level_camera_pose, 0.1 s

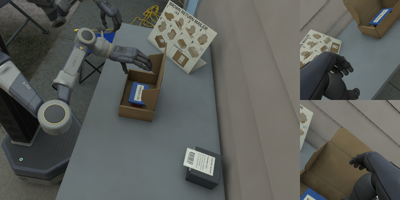R 45 635 674, 51 86 0, 86 -51 -2, 92, tips 15 -7 124, 21 100 125, 4 100 125, -13 101 121, -28 100 105. L -105 702 1029, 13 99 -6, -89 14 44, 40, tips 15 -19 124, 21 -74 126, 4 -75 125, -12 -75 122, -28 -77 109. Base. Camera 1663, 12 77 62, 99 -15 0
R511659418551586500586449498092t500500500i500500500m500500500r500500500l500500500 L474675507513599494411514544040t500500500i500500500m500500500r500500500l500500500 B500500500

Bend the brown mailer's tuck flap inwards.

R510653418564577502577436500092m500501500 Lt500500501
